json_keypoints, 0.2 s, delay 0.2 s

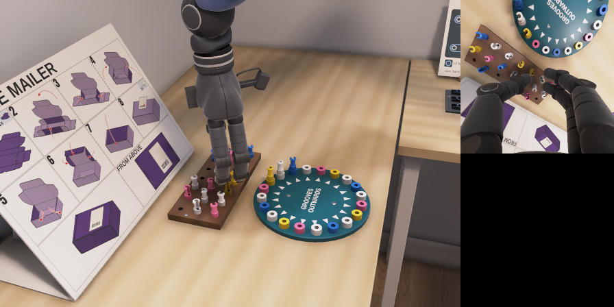R 752 -96 79, -5 1 -100, -58 82 4, 20, tips 0 -22 176, 15 21 178, -15 20 178. Base. Camera 477 541 538, 33 -78 -53, -93 -36 -5
{"arm": {"points": [758.6, -96.5, 198.7, 763.8, -112.1, 78.1, 740.5, -79.3, 79.6], "thumb": [0.0, -22.0, 176.3], "index": [15.2, 21.2, 178.4], "middle": [-15.2, 20.4, 177.9]}, "base": [0.0, 0.0, 0.000]}

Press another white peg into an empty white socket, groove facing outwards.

{"arm": {"points": [801.1, -43.8, 191.9, 804.9, -58.0, 71.1, 782.7, -24.1, 73.2], "thumb": [0.0, -22.1, 176.2], "index": [15.2, 21.7, 178.4], "middle": [-15.2, 20.8, 178.0]}, "base": [-0.2, 0.0, 0.000]}
